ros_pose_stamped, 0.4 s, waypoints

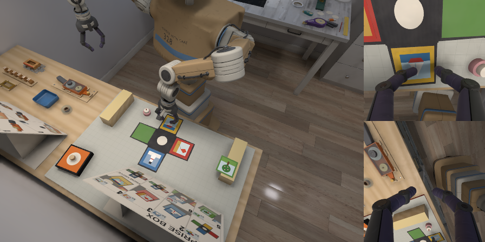R 368 -300 219, 0 0 -100, -98 22 0, 29, tips 0 -23 146, 0 22 147. L 380 171 43, 2 -7 -100, 27 -96 7, 30, tips 0 26 145, 0 -20 145. Base. Camera 738 540 831, -43 -33 -84, -64 77 2
right_pose: {position: {x: 0.3678, y: -0.2995, z: 0.2185}, orientation: {x: 0.626, y: -0.780, z: -0.002, w: 0.001}}
right_gripper: {position: 0.0290}
right_thumb: {thumb_x: 0.0000, thumb_y: -0.0231, thumb_z: 0.1462}
right_index: {index_x: 0.0000, index_y: 0.0225, index_z: 0.1470}
left_pose: {position: {x: 0.3802, y: 0.1707, z: 0.0427}, orientation: {x: 0.990, y: 0.137, z: 0.006, w: 0.035}}
left_gripper: {position: 0.0298}
left_thumb: {thumb_x: 0.0000, thumb_y: 0.0260, thumb_z: 0.1450}
left_index: {index_x: 0.0000, index_y: -0.0204, index_z: 0.1449}
base: {forward: 0.0000, left: 0.0000, turn_left: 0.000}

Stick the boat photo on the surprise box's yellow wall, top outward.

right_pose: {position: {x: 0.3678, y: -0.3005, z: 0.2183}, orientation: {x: 0.626, y: -0.780, z: -0.001, w: -0.002}}
right_thumb: {thumb_x: 0.0000, thumb_y: -0.0230, thumb_z: 0.1462}
right_index: {index_x: 0.0000, index_y: 0.0226, index_z: 0.1464}
left_pose: {position: {x: 0.3861, y: 0.1840, z: 0.0295}, orientation: {x: 0.991, y: 0.137, z: 0.001, w: 0.002}}
left_gripper: {position: 0.0222}
left_thumb: {thumb_x: 0.0000, thumb_y: 0.0219, thumb_z: 0.1457}
left_index: {index_x: 0.0000, index_y: -0.0188, index_z: 0.1459}
